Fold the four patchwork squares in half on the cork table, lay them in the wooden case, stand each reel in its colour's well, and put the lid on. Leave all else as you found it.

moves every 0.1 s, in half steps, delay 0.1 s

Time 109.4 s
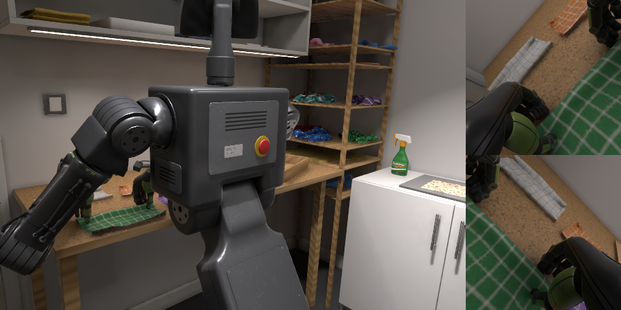C512 R430607526500600500420500560031t515524624i521570625m504570625r487570622l472572609e521582528 L393607496500600500542500409031t515476624i521430626m504430625r487430621l472427609e404582402

R503506499 L502506501
R502506501 L500506500
R502508501 L501506498
hold
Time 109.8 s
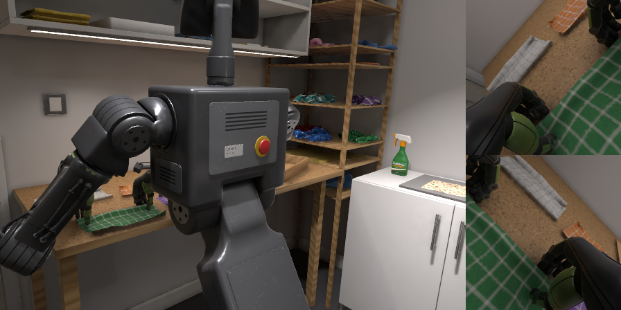C512 R430608526499600500420499560031t515524624i521570625m504570625r487570622l472572609e521583528 L393608496500600500542500409031t515476624i521430626m504430625r487430621l472427609e404582401

Lt500501500
R503506499
hold
Li501500500
L501506498
hold
Rt501500501 Lt500500501
Rt500504500i500496500m500496500r500495500l500495500 Lt500497501i500505500m500505500r500505500l500505500
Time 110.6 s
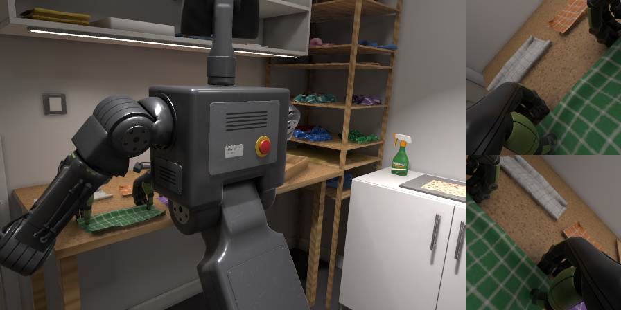C512 R430608526500600500420500560031t515524624i521570625m504570625r487570622l472572609e521583528 L393608496500600500542500409031t515476624i521430625m504430625r487430621l472427609e404582402

Lt500496500
Rt500505500m500496500r500495500l500495500 Lt500495500i499505500m500505500r500505500l500505500
R502506501500500500500i500496500m500496500r500495500l500495500 Lt500494500i500505500m500505500r500505500l500505500
Rt500505500m500496500r500495500l500495500 L500506500i500505500m500505500r500505500l500505500
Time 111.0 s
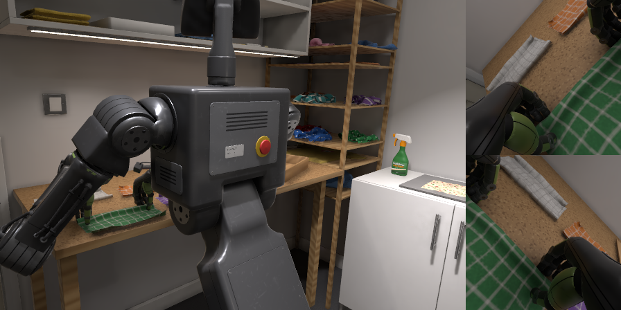C512 R430608526500600500420500560026t514525625i521566625m504566625r487565622l472567609e521583528 L393608496500600499542500409025t515475625i521435625m504435625r487435621l472433609e404582402

Rt501506499i500496500m500496500r500495500l500494500 Lt500493500i500505500m500505500r500505500l500505500
Rt501502499i500496500m500495500r500495500l500494500 Lt500492499i500506500m500505500r500505500l500505500
Ri500496500m500495500r500495500l501494500 L499506502t500491499i500506500m500505500r500505500l500505500
Ri500496500m500495500r500495500l501494500 L499504502t501490499i500506500m500505500r500505500l500505500
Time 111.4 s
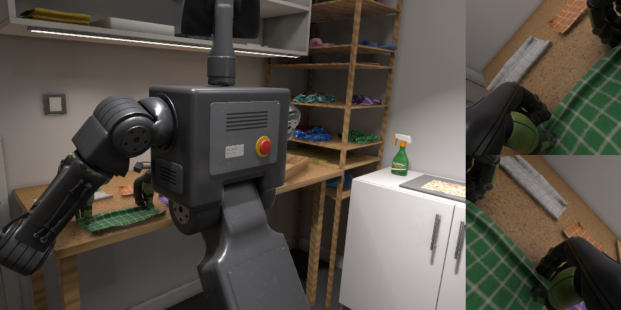C512 R430608526500600500420500560019t515527624i521561625m504560625r487559622l472560609e521583528 L393608496500600499542499409016t514473625i521442626m504441625r487441622l472439609e404582402

Rt500500501i500496500m500495500r500495500l500494500 Lt501491499i500506500m500505500r500505500l500505500
Ri500496500m500495500r500495500l500495500 L500504500t501492500i500506500m500505500r500505500l501505500
R502506501i500496500m500495500r500495500l500494500 Lt501492499i500507499m500506500r500505500l501505500
Rt500501500i500496500m500495500r500494500l500495500 L501506498t501491499i500506498m500506499r500505500l500505500
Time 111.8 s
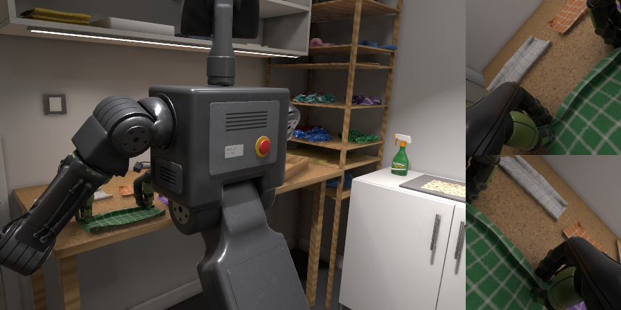C512 R430608526500600500420500560015t515526625i521557625m504555626r487553622l472553609e521583528 L393608496500600499542500409005t514467626i521448626m504446626r487447622l472445609e404582402

Ri500495500m500494499r500495500 Lt500490499m500507499r500505500l500505500
Ri500495500m500495500 Lt501487496i499505498m500504497
Ri500495500m500495500 Lt503473490i498510496m501508496
Ri500495499 Lt505460481i497517491m501511494
